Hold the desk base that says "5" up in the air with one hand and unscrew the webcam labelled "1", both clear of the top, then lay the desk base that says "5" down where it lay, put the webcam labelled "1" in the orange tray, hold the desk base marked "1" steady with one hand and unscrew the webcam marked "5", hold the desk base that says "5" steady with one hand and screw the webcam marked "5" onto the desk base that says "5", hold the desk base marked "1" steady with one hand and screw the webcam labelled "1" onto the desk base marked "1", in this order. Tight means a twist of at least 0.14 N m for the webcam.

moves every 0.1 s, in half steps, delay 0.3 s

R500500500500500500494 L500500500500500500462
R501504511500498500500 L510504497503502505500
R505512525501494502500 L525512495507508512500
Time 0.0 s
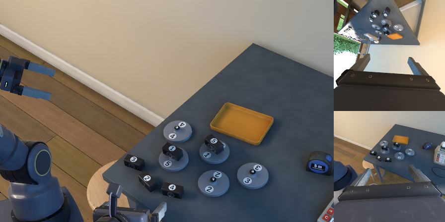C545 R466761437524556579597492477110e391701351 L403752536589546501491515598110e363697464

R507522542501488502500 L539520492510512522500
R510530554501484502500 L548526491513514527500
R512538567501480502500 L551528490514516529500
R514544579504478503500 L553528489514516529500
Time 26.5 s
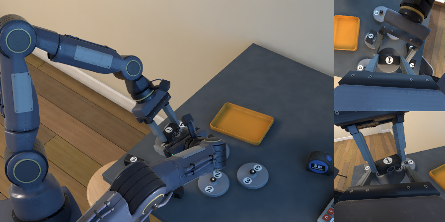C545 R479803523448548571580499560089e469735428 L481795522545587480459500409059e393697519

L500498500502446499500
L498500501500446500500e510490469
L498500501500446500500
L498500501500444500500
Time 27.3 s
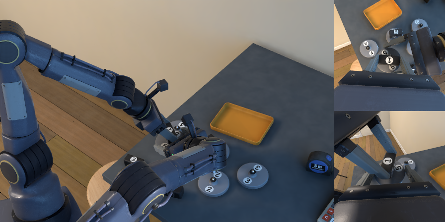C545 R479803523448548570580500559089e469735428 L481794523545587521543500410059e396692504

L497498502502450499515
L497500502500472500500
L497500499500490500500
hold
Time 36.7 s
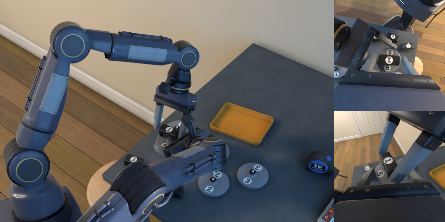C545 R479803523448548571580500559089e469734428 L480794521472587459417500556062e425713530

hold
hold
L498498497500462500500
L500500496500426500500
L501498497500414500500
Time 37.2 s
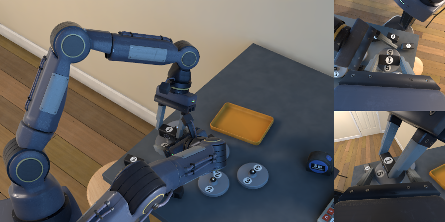C545 R479803523448548571581500559089e469734428 L480794521472587459417500556059e425713530

L503498496501412502500
L503498496501412502500
L502498499502412499500
L502498499502412499500
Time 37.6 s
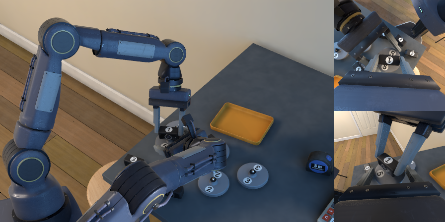C545 R479803523448548570580500559089e469734428 L480794521496586450400500508059e414707530

L502498499500412500500
L503498501500412500500
L501498502500414500500
L501498502502420499500
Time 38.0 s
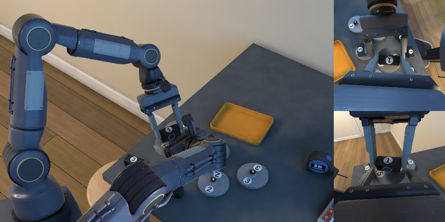C545 R479803523448548570580499560089e469734428 L481794521528587459417500444059e400700524

L499500503502424499500
L499500503500432500500e489488472
L499500503500442500500
L500498500500444500500e507490468
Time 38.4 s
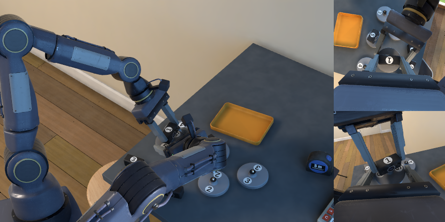C545 R479803523448548570580499560089e469734428 L481794522547587483465500406059e392696518

L498498501500444500500
L498500501500444500500
L498500501500444500500
L497500502500438500500e535490432
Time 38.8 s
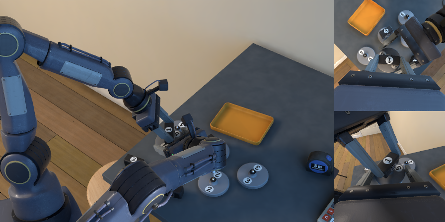C545 R479803523448548570580500559089e469734428 L482794522549587504508500400059e392694512

L497498502502426499500
L497498502502420499500
L497498502502432499500
L497498502500450500514
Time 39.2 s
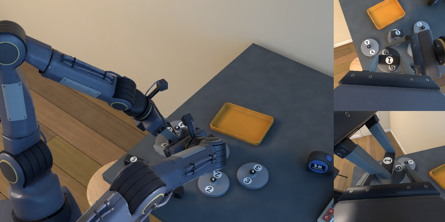C545 R479803523448548570580500559089e469735428 L481794523543587525550500413059e398692498

L497500502500474500500
hold
hold
hold
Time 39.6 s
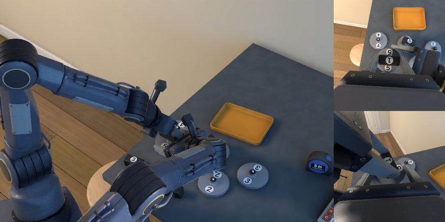C545 R479803523448548571581500559089e469735428 L481794523528587541582500443059e406693484

L498498497
L498498497500508500500
L498496497500540500500
L500494496500570500500
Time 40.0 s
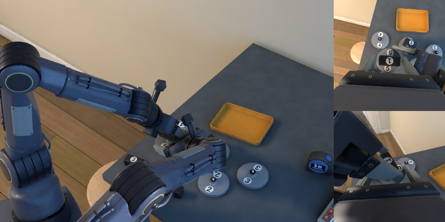C545 R479803523448548571580500559089e469734428 L481794523528587541583500444073e406693484

L500494496500578500500
L500494496500574500500
L500494496500568500500
L500494496500562500500
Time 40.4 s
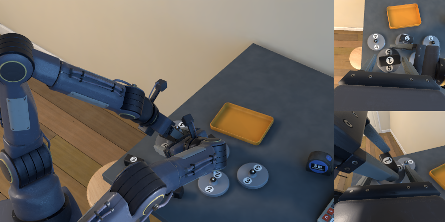C545 R479803523448548571580500559089e469734428 L481794523540587529558500419073e397692500

L500494496500556500500
L499494494500556500500
L497496495500558500500e500508528
L497496495500560500500
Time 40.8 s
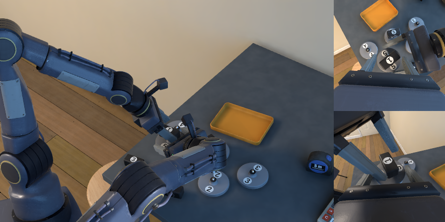C545 R479803523448548571581500559089e469734428 L482793523549587507514500401073e391694512

L497498495500568500500e517510527
L498498492500580500500
L495498496499584498500
L497498495499588498500
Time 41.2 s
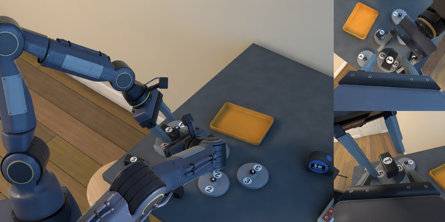C545 R479803523448548571581500559089e469734428 L481792522547587485470500404073e392696518

L495500496500590500500
L494502497500588500500
L494504497500588500500
L494504497500588500500
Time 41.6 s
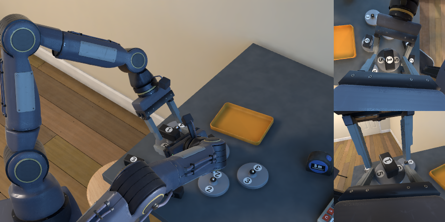C545 R479803523448548571581500559089e469734428 L481792521530587460420500440073e402700524

L494504497500590500500
L494504497500590500500
L495504498500578500500
L496502497500560500500
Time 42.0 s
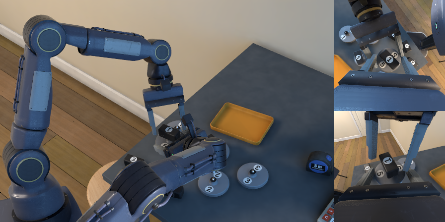C545 R479803523448548571581500559089e469734428 L480793521498587450400500503073e416708529

L496500497500536500474
L496498497500516500500
hold
hold
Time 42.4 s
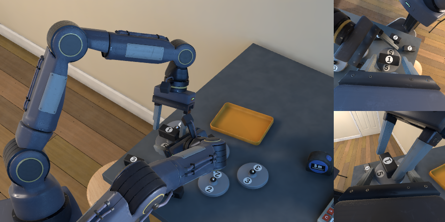C545 R479803523448548571580500559089e469734428 L480794521473586457415500552073e425713530

hold
hold
hold
hold
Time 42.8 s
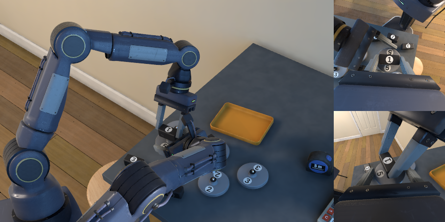C545 R479803523448548570580500559089e469734428 L480794521472586458417500556059e425713530

L500498496502464499500
L502498495502426499500
L501498497500412500500
L501498497500414500500
L503498498502410499500
L503498498502412499500
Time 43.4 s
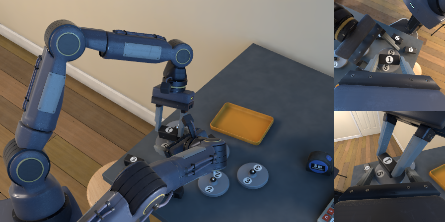C545 R479803523448548571580499560089e469734427 L480794521488587451403500524059e417708530

L502498499502414499500
L502498499502412499500
L501498502502412499500
L501498502500414500500
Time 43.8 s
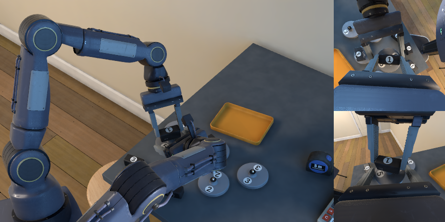C545 R479803523448548571580499560089e469734427 L481794521521587454409500459059e404701525

L501498502500420500500
L501500502502428499500
L499500503500432500500e489488472
L498498501500438500500
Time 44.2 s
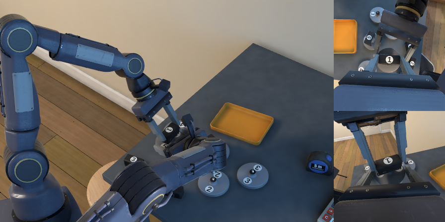C545 R479803523448548570580500560089e469735428 L481794522544587476452500412059e393697519

L498498501500444500500e506490469
L498500501500444500500
L498500501500446500500
L498500501500444500500
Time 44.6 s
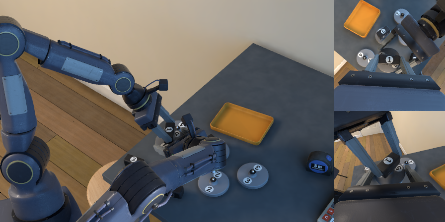C545 R479803523448548570580500560089e469734428 L481794522550587500499500400059e391694513

L497500502500440500500
L497498502500426500500e549490408
L495498503500420500500
L497498502503430501500
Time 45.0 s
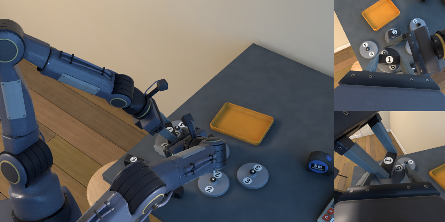C545 R479803523448548570580500559089e469735428 L482794523546587519539500408059e396692504

L497498502501452502514
L496500500500474500500
hold
hold
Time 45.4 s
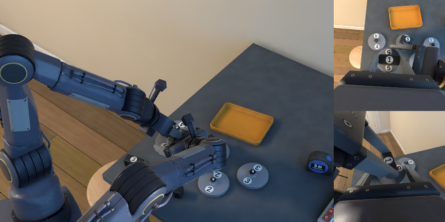C545 R479803523448548571581500559089e469735428 L481794523531586540579500439059e405692486

hold
L499498498
L499498498500508500500
L499496498500540500500
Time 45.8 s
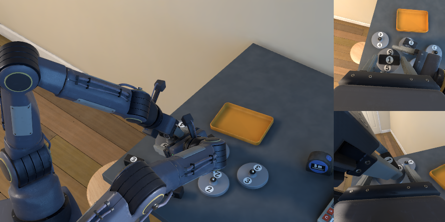C545 R479803523448548571580500559089e469734428 L481794523528586542583500445073e406692484

L500494496500572500500
L500494496498580501500
L500494496500574500500
L499494494500568500500
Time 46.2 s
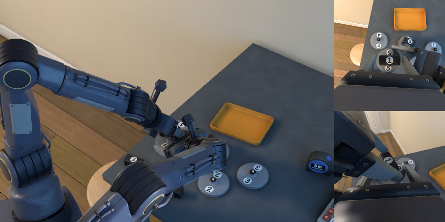C545 R480803523448548571581500559089e469734428 L481794523535587535570500429073e400691495

L499494494500564500500
L500494496500560500500
L499494494500558500500
L497496495500558500500e500510528
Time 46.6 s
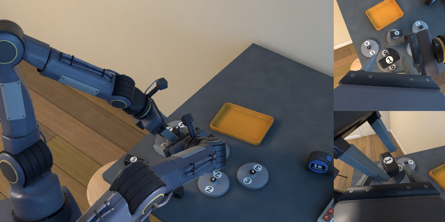C545 R479803523448548571581500559089e469734428 L481793522548587512524500403073e391694511

L497496495500560500500
L498498497500568500500
L498498492499578498500e534512527
L497498495499584498500
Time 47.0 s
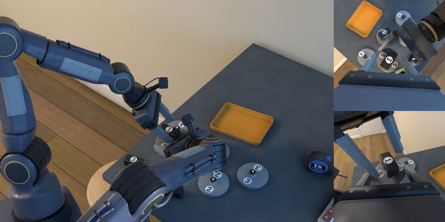C545 R479803523448548571581500559089e469734428 L481792522548587491482500402073e390695517

L495498496500588500500
L496500493502588499500
L495502496502588499500
L494502497500586500500
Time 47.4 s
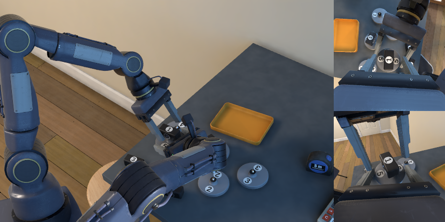C545 R479803523448548571581500559089e469734428 L481792522535587465430499429073e399699522

L494504497500588500500
L494504497500588500500
L495504498500586500500
L495504498500578500500
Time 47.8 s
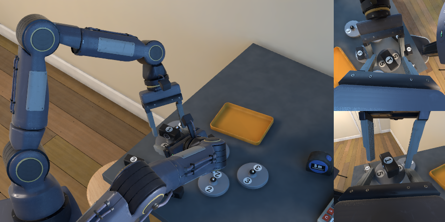C545 R479803523448548571581500559089e469734428 L480793521507587451401500487073e413705528

L495502498500562500500
L496500497500538500474
L498500497500516500500
hold
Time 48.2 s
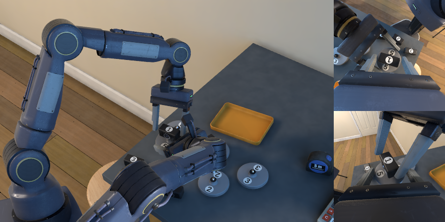C545 R479803523448548571581500559089e469734428 L480794521478587455411500545073e423712530

hold
hold
hold
hold
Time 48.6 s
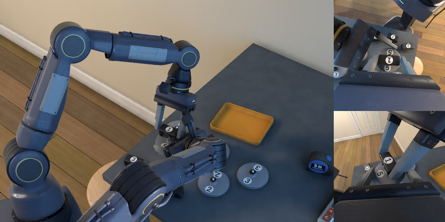C545 R479803523448548571580500559089e469734428 L480794521472587458417500556060e425713530

hold
L499498498500464500500
L501496497500428500500
L499496498502414499500
L501496497503414501500
L503498496501414502500
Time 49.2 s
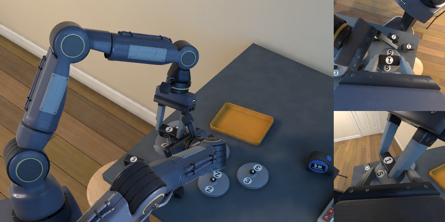C545 R479803523448548571580500559089e469734428 L480794521480586454408500540059e420710530

L502498499500416500500
L502496499500414500500
L500496500500416500500
L500496500500416500500
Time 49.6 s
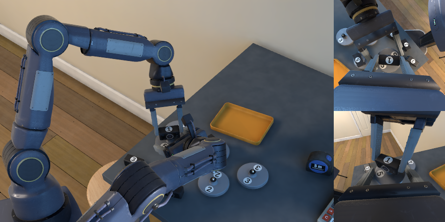C545 R479803523448548570580500560089e469734428 L481794521512587451403500476059e407703527

R498498497500502500500 L500498500501418502500
L501498502501418502500
L499496503500422500500
L499496503500432500500e483488473
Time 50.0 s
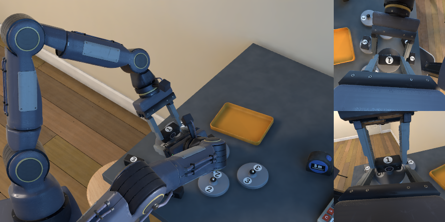C545 R479803523448548570580500560089e469734428 L481794521539587468436500423059e396697521

L498498501500438500500
L498498501500444500500e502490471
L498498501500446500500
L498496501500446500500
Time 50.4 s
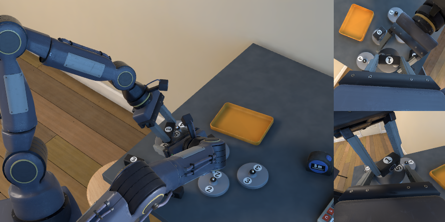C545 R479803523448548571581500559089e469734428 L481794522549587493485501401059e391695515

L498496501500446500500
L497498502500440500500e531490441
L497496502500426500500
L496496500500418500500
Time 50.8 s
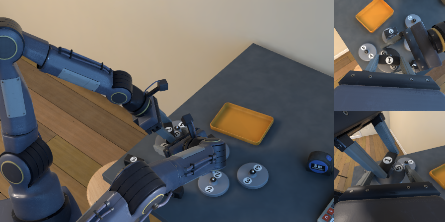C545 R479803523448548571581500559089e469734428 L482794522548587513525500403059e393693509

L496496500502414499500
L494496501502422499500
R499498498 L496496500500438500500
L497496499499460498500
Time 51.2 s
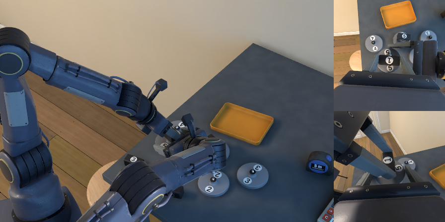C545 R479803523448548571581500559089e469734427 L481794523534587536572500430059e404692489

L496494497
L496492497500496500500
hold
hold
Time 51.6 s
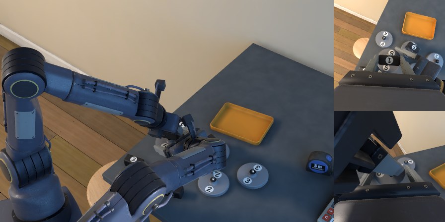C545 R479803523448548571581500559089e469734427 L481793523518587547593500464059e410694479

hold
R497512499 L500482504
R497530499e503518514 L503468514500502500500
R499544498e506526515 L520476532500506500500
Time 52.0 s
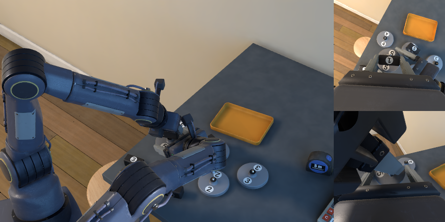C545 R479803523448548571581500559089e469734427 L481793523517587547594500465059e410694479

R497550499e512534514 L542490550500510500500
R501550497500500500500e515536510 L560504563500512500500
R499546498e511532508 L572510567502514499500
R499538498e510528506 L577516564502516499500
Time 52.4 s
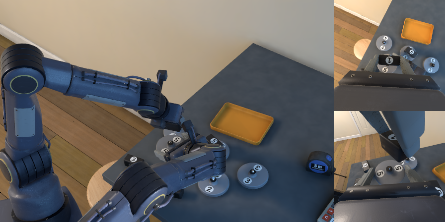C545 R479812523448548571581500559089e470739430 L486788530519587546592500461059e411694485

R498528497 L584522556501516497500
R498520497 L586532543499516498500
R496514497 L590540534500516500500
L583540525502514499500
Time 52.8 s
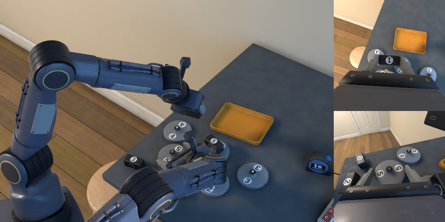C545 R479821523448548571581500559089e473745431 L502792544524587544587501452059e426700492

R499500498500500500515 L577540514501512497500
L567536508501512497500
L558530506499510498500
L546524504500508500500
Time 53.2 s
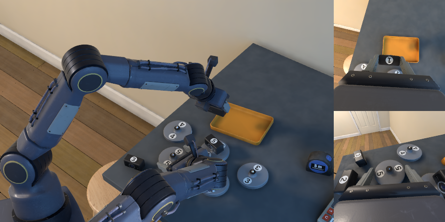C545 R479823523448548571581500559089e473746431 L521801551528587541582501443059e441711499

L536518503
R496498497 L525512500502504499500
L516508500
L506502499
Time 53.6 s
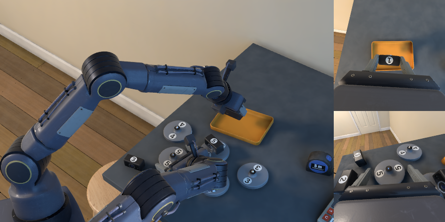C545 R479823523448548571581500559104e473746432 L531807552530587540579501439059e449720502

hold
hold
hold
hold
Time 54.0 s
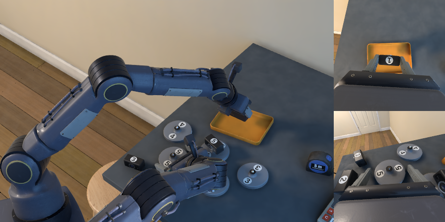C545 R479823523448548571581500559104e473746432 L534809553531586540578501438059e451722502

L499496498
hold
L499496498
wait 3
R499480498
R499460498
R503442498
R514434497499502498500
